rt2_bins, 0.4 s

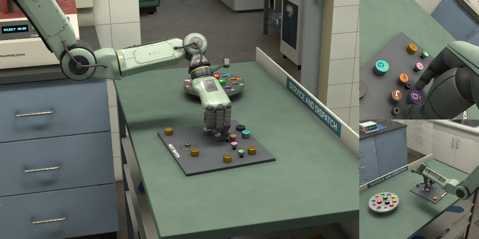R 621 -165 915, 0 -5 -100, 6 -100 5, 17, tips 20 31 149, 20 81 150, 8 52 89, -13 48 79. Base. Camera 75 -1654 1640, 25 88 -39, 96 -29 -3

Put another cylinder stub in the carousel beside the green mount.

0 128 128 128 128 128 128 239 128 134 128 129 122 128 128 128 128 128 128 128 128 128 128
